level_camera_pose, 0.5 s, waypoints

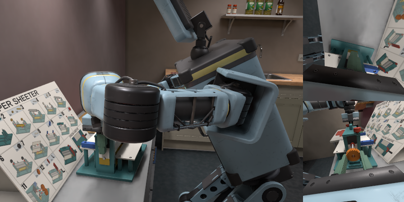R -100 360 943, -19 14 -97, -98 -12 17, 38. L -152 358 640, 1 100 0, -99 1 16, 0. Base. Camera 471, 1 27 96, 100 -3 0
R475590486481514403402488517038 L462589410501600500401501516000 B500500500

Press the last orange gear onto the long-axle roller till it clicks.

R475589481481514403402487517024
